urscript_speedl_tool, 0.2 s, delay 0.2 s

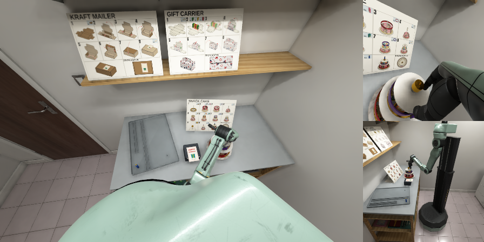R 308 760 422, 0 100 0, 83 0 56, 28, tips 19 24 149, 19 92 150, 8 52 89, -13 48 80. Base. Head -43 52. Camera 1761, 0 79 62, 100 0 0

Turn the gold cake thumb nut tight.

speedl(in_tool([0.058, -0.042, 0.001, 0.00, 0.00, 0.00]), a=5)
rq_move(197)
set_thumb([0.000, 0.000, 0.000])
set_index([0.000, -0.004, -0.005])
set_middle([0.000, 0.000, 0.000])
set_ring([0.000, 0.000, 0.000])
set_base([0.000, 0.000, 0.00])
set_head([0.00, 0.00])
